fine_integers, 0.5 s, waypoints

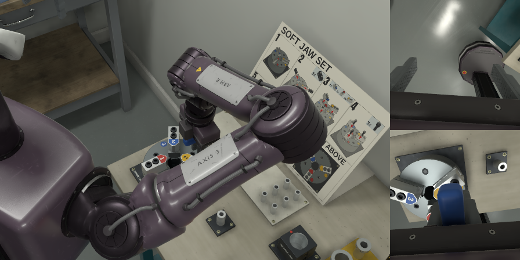R 416 -163 1044, 0 0 -100, -52 -85 0, 19. L 495 346 1214, 0 0 -100, 0 -100 0, 110. Base. Camera -191 -500 1973, 55 31 -78, 51 -86 1
41589,-16268,104375,-30232,8532,4,1931,49521,34635,121375,31405,-8,-29,11000,0,0,0

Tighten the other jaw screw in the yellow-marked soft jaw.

41595,-16300,104244,-29167,11650,-3,8,49502,34645,121379,31404,-8,-42,11000,2,4,1
